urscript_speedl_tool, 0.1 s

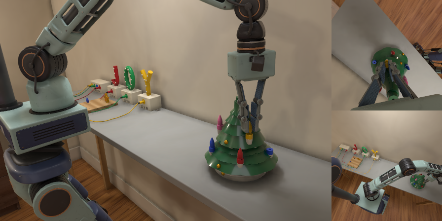R 192 276 651, 0 100 0, -99 0 -16, 12. Base. Camera 438, -3 32 95, 100 8 0

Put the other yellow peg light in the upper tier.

speedl(in_tool([0.000, 0.000, 0.010, 0.00, 0.00, 0.00]), a=5)
rq_move(239)
set_base([0.000, 0.000, 0.00])
